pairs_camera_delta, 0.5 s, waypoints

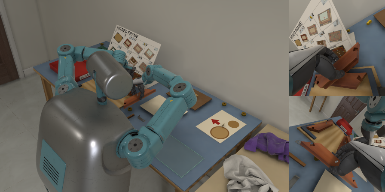R -36 -2 1537, -1 81 59, -69 -43 58, 34, tips 15 23 124, 22 72 125, 4 73 125. L -91 -97 1660, 0 81 58, -29 56 -78, 34, tips 15 -23 124, 22 -72 125, 4 -72 125. Base. Camera 973, 0 -81 -58

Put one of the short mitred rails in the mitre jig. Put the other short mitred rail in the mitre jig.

R: position x=-1 y=+0 z=+0 rotation rx=+0.0 ry=+0.1 rz=-0.1 grip=-15 thumb thumb_x=+2 thumb_y=+22 thumb_z=-6 index index_x=-1 index_y=-14 index_z=-3 middle middle_x=+0 middle_y=-9 middle_z=-2 | L: position x=-1 y=+0 z=+0 rotation rx=+0.0 ry=+0.1 rz=-0.1 grip=-15 thumb thumb_x=+2 thumb_y=-22 thumb_z=-6 index index_x=-1 index_y=+14 index_z=-3 middle middle_x=+0 middle_y=+8 middle_z=-2 | base forward=-60 left=+93 turn_left=-0.3
